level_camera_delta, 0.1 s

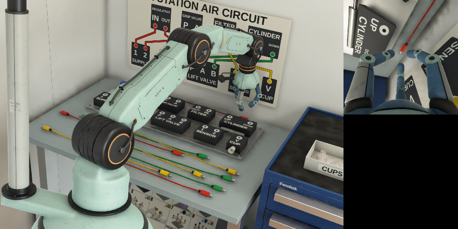R 316 852 1618, 8 99 14, 48 -16 87, 32, tips 0 -24 147, 21 12 146, -21 12 146. Base. Camera 934, 3 49 87, 100 -6 0

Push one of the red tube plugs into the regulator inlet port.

R504510504500500500501t500500500i500500500m500500500 B500500500
